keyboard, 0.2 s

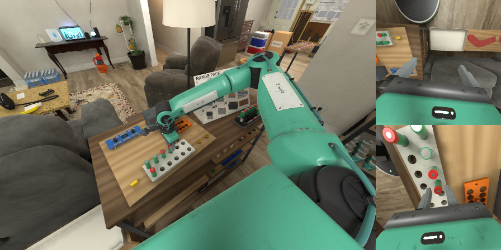R -86 518 373, 0 100 -1, -59 1 81, 36. L -472 231 68, 0 100 0, -89 0 -46, 110. Base. Head -28 45. Camera 597, 0 71 71, 100 0 0

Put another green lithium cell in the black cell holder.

R> f12
